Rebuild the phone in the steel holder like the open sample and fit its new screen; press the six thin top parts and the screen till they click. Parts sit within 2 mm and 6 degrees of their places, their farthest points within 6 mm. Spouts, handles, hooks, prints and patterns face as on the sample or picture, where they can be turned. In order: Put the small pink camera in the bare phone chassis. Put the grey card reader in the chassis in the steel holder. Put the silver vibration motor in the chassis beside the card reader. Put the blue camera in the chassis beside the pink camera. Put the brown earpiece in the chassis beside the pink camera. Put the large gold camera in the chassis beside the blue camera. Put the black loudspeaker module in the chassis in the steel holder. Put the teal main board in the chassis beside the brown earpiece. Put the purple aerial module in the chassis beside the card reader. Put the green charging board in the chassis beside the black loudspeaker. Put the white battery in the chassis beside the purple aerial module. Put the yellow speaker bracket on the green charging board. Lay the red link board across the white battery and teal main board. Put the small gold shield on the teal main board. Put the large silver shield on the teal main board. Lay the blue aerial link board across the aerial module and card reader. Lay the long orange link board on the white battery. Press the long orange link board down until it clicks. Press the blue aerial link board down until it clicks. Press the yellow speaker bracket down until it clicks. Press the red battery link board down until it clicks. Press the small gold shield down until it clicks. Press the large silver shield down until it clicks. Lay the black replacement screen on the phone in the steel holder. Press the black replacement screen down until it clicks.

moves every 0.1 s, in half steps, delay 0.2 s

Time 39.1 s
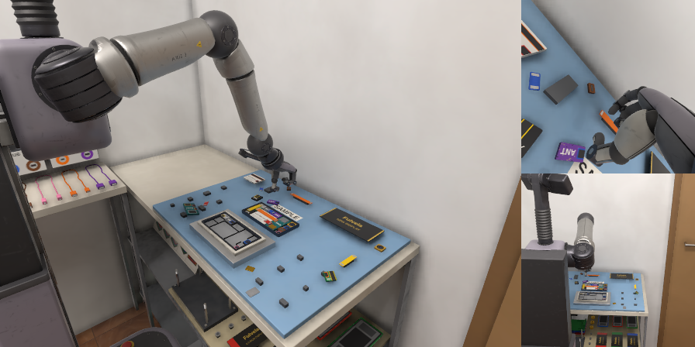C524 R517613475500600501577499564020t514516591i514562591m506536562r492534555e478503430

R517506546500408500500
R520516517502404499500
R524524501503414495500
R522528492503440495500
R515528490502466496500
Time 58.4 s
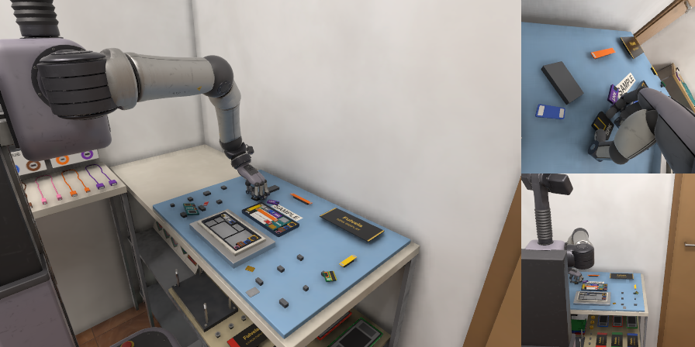C524 R496622473500600500575500434012t514520591i515554592m506537562r492533555e474524437

R486448480i501493497m500500497
R466458450508506504500t500505498r500500498
R446468420511508507500t500506498i501492497m500500497r500500498
R425480388515512511500e527418451
R410488367516516513500t500506497m500500498r500500498e525426448
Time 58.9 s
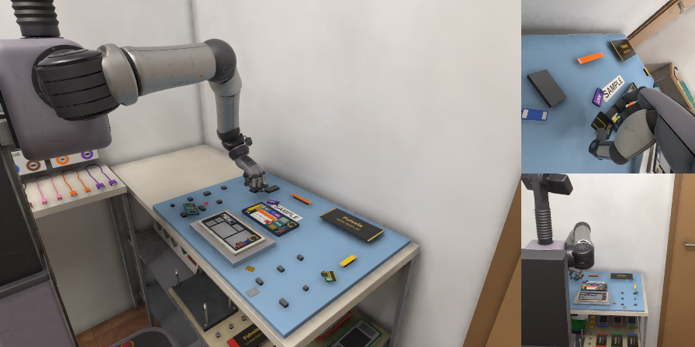C524 R494613470499600502574502433011t514522591i514555592m506537557r492534552e476514434

R401494353517518514500m500500498r500500498e523438447
R400498352517518514500e523454450
R410502369514514514500
R425508394513512513500m500501499r500501499
R450512430508508509500
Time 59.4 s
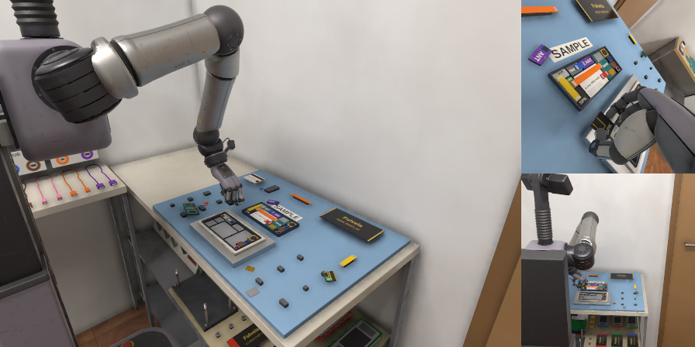C524 R476611445492599515566516427011t514522591i514555592m506537554r492534549e481500424

R470514460
R487510482
R495506494r500501499
hold
hold
